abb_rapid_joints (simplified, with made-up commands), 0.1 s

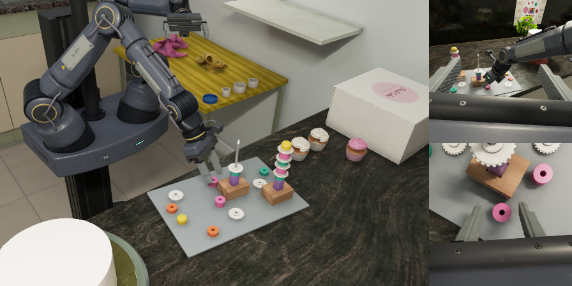R joints -65 60 -51 92 43 29 159, 544 65 50, 45 17 -88, 34 -94 0, 51. L joints 3 -60 -17 137 46 53 100, 248 215 352, 82 -56 -7, -57 -82 -1, 110. Torso joints 533. Camera 1161 -596 786, -56 60 -57, 70 71 6
T_ROB_R: MoveAbsJ [-64.6,60.3,-51.1,91.9,42.8,28.6,158.8], v10, fine, tool0;
T_ROB_R: g_MoveTo 50.7;
T_ROB_L: MoveAbsJ [3.2,-59.8,-16.8,136.8,46.4,53.1,99.8], v10, fine, tool0;
T_ROB_L: g_MoveTo 110.0;
Set_torso [532.6];

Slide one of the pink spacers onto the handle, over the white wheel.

T_ROB_R: MoveAbsJ [-64.0,60.6,-50.5,92.1,43.2,27.9,158.3], v40, fine, tool0;
T_ROB_R: g_MoveTo 40.7;
